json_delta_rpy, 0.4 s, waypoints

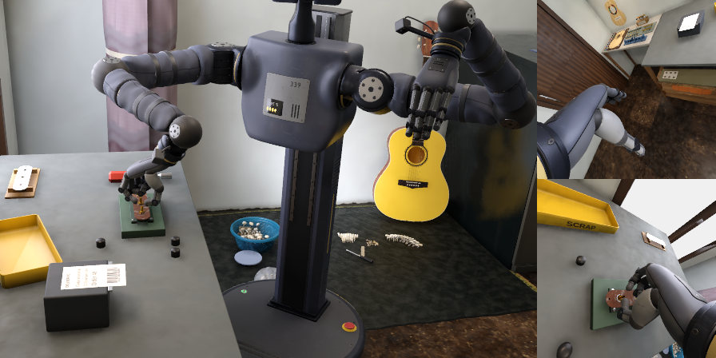R 503 -178 57, 0 0 -100, 17 -99 0, 8, tips 17 31 107, 18 63 108, 6 43 74, -10 40 66, -22 39 60. L 374 410 346, 0 0 -100, -100 0 0, 96, tips 15 12 123, 21 -106 124, 4 -106 125, -13 -107 122, -28 -104 102. Camera 1607 669 740, -83 -39 -40, -45 89 6

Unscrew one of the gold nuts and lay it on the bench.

{"right": {"position": {"x": 0.4, "y": -0.4, "z": -26.6}, "rotation": {"roll": 0.0, "pitch": 0.1, "yaw": 0.0}, "thumb": {"thumb_x": 0.0, "thumb_y": -0.7, "thumb_z": -0.3}, "index": {"index_x": -0.4, "index_y": 0.3, "index_z": 0.5}, "middle": {"middle_x": -0.1, "middle_y": 0.0, "middle_z": 0.1}, "little": {"little_x": 0.2, "little_y": 0.0, "little_z": 0.1}}, "left": {"position": {"x": 0.2, "y": -0.3, "z": -0.3}, "rotation": {"roll": 0.0, "pitch": 0.0, "yaw": 0.1}}}
